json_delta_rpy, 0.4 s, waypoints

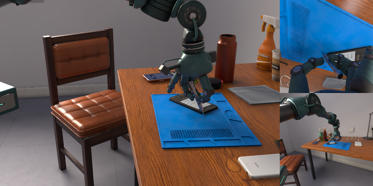R 676 455 55, 10 9 -99, -89 45 -5, 11, tips 0 -16 128, 35 103 129, 12 13 130, -12 13 131, -35 101 131. Camera 1051 -299 404, -57 73 -37, 79 61 -1

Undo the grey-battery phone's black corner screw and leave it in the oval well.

{"arm": {"position": {"x": 4.4, "y": 0.9, "z": -1.0}, "grip": 0.09, "thumb": {"thumb_x": 0.0, "thumb_y": 0.2, "thumb_z": 0.1}, "index": {"index_x": 0.0, "index_y": 0.1, "index_z": -0.3}, "middle": {"middle_x": 0.0, "middle_y": 0.0, "middle_z": -0.1}, "ring": {"ring_x": 0.0, "ring_y": 0.0, "ring_z": -0.8}, "little": {"little_x": 0.0, "little_y": 1.9, "little_z": -1.9}}}
